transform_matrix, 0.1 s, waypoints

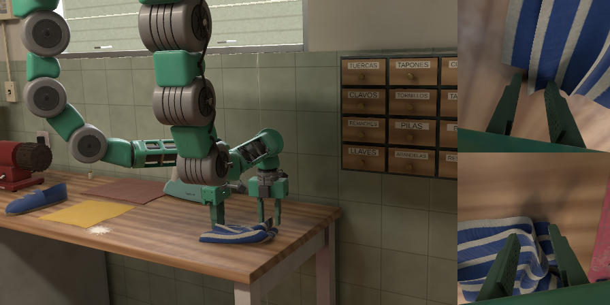R 449 -135 27, 1 0 -100, 27 -96 0, 40. L 395 23 4, 0 0 -100, -96 -28 0, 32. Base. Camera -844 -1056 579, 76 62 -20, 63 -78 -5
right matrix: 0.962 0.273 0.005 0.449 0.273 -0.962 -0.001 -0.135 0.005 0.003 -1.000 0.027; gripper: 0.040
left matrix: 0.276 -0.961 0.001 0.395 -0.961 -0.276 -0.003 0.023 0.003 -0.001 -1.000 0.004; gripper: 0.032
base: 0.000 0.000 0.000

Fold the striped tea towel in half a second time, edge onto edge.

right matrix: 0.960 0.280 0.004 0.449 0.280 -0.960 -0.004 -0.136 0.003 0.005 -1.000 0.022; gripper: 0.000
left matrix: 0.276 -0.961 0.002 0.388 -0.961 -0.276 -0.002 0.022 0.002 -0.002 -1.000 -0.001; gripper: 0.000
base: -0.001 0.000 -0.001
